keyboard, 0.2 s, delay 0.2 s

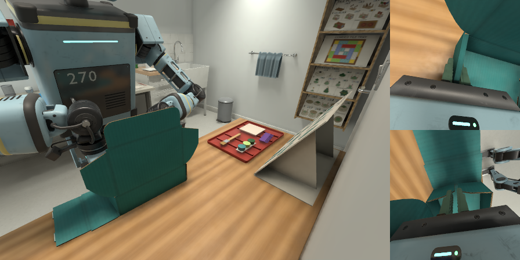R -256 373 386, 1 100 -1, -66 1 76, 11. L -61 412 513, 34 81 -48, -76 -6 -64, 11. Base. Camera 442, 0 45 89, 100 -1 0

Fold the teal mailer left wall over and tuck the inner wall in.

R> r4 z3 L> a2 s1 i2 l2 x11
